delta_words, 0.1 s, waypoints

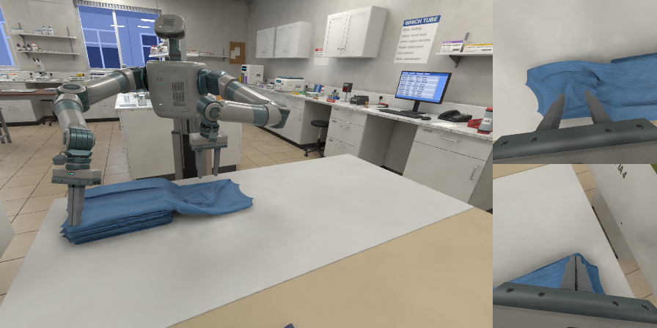R -524 477 627, -3 93 -37, -100 1 9, 2. L -135 394 841, -7 99 15, -91 0 -42, 50. Base. Camera 555, 1 38 92, 100 -4 0

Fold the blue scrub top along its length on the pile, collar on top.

R left 1 up 6 tipaway 0 open 34 L tipaway 0 B500500500
